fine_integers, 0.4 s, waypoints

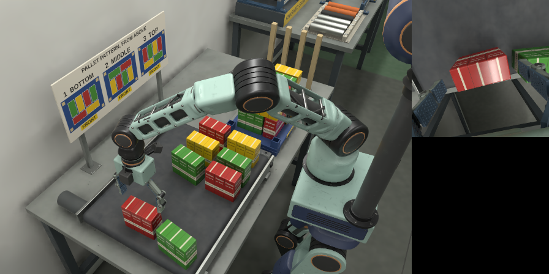R 516 277 135, -1 0 -100, -100 10 1, 128. Base. Camera 56 843 1065, 29 -66 -69, -91 -41 0
51558,27730,13545,21069,-23194,-19,12767,0,0,0

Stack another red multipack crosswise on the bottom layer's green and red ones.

51876,28622,13265,21165,-23269,-42,12767,-8,-12,0
